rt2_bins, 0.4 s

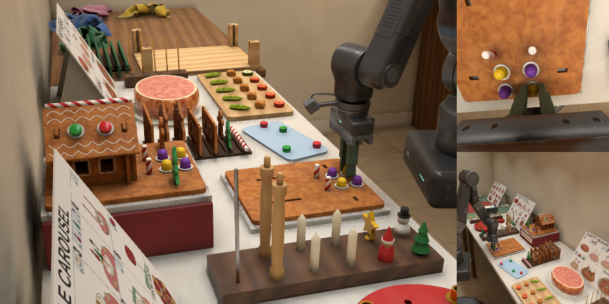R 348 117 39, -1 1 -100, 27 -96 -1, 18. Base. Camera 562 1266 580, 3 -91 -40, -100 -3 0

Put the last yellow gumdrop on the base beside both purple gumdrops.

0 129 128 128 128 128 128 186 128 128 128
